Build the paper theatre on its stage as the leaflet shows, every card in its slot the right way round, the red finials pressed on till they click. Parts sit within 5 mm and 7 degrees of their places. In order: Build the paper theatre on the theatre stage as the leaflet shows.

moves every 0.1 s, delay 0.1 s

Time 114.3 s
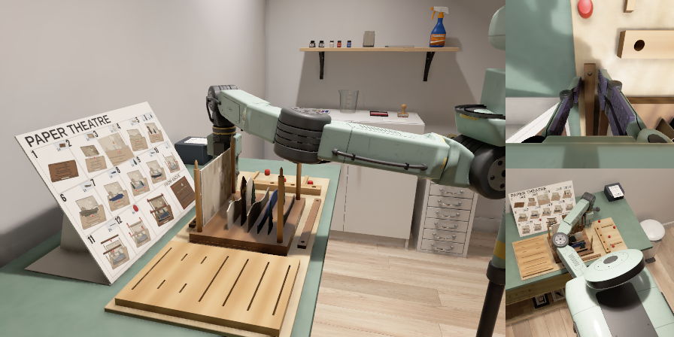C518 R480596504500600500596500473028e522541425

hold
R500501500500500500490
R500501500500500500490
R500501500500500500490
R500501500500500500490
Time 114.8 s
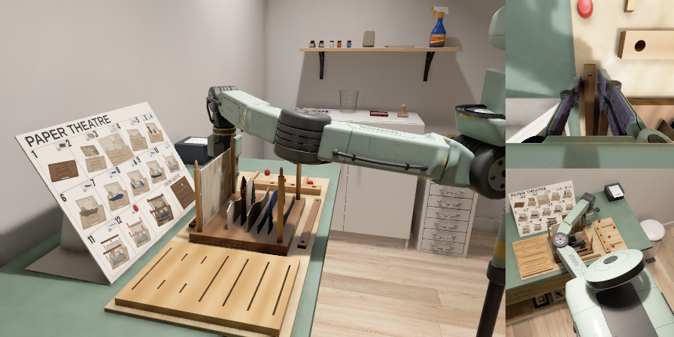C518 R480596504500600500596500473021e522541424

R500501500500500500491
hold
hold
hold
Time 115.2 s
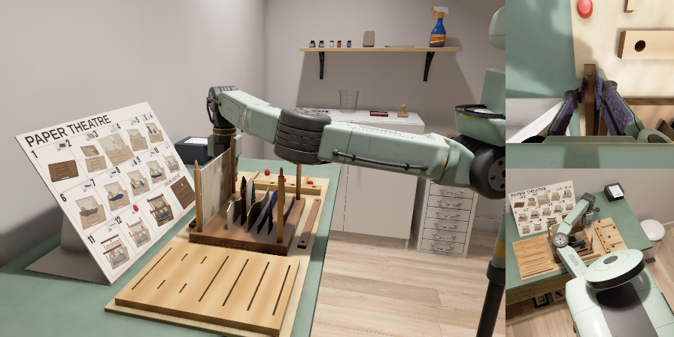C518 R480596504500600500596500473017e522541424

R500494500
R500484500
R500468498
R501455496
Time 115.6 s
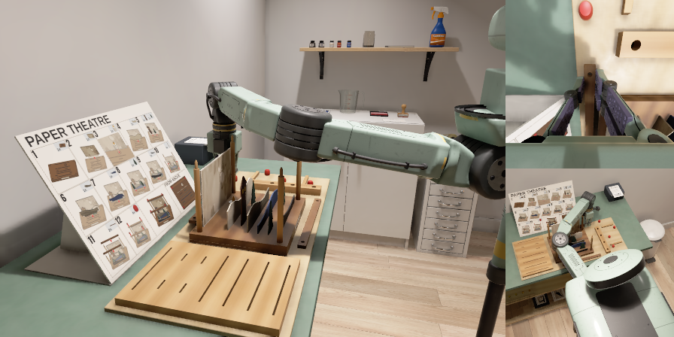C518 R480590504500600500596500473017e523538425

R501446494
R502445493
R502443493
R502444493
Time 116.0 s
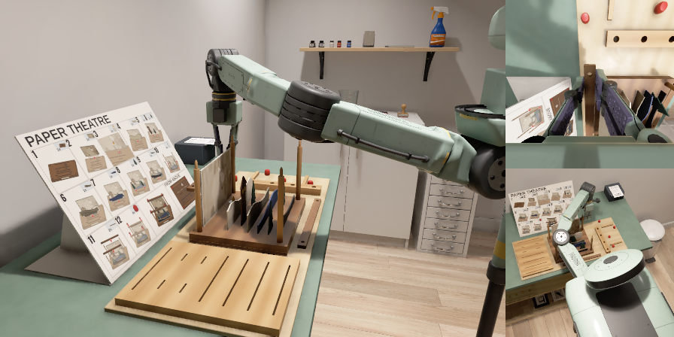C518 R481567501500600500596500473017e526527425

R503449491
R503456487
R505468479
R507483470
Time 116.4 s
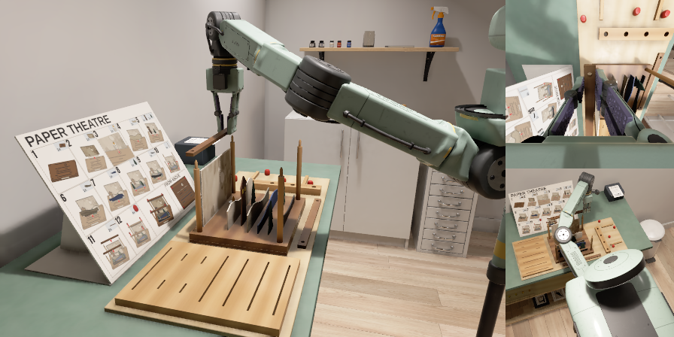C518 R483548496500600500596500473017e529518424

R508496469
R506505477
R503508488
hold
